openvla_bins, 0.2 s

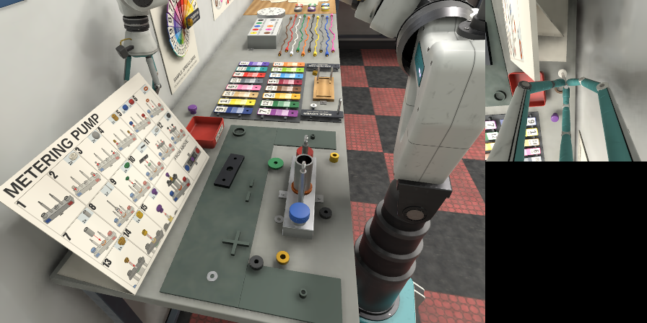R -272 -170 835, -4 80 60, -73 -44 53, 5, tips 0 -9 199, 7 4 199, -8 5 199. Base. Camera 550, -7 -75 -66

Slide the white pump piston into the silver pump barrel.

127 111 113 128 128 128 7 128 128 128 128 128 128 128 128 128 128 128 128
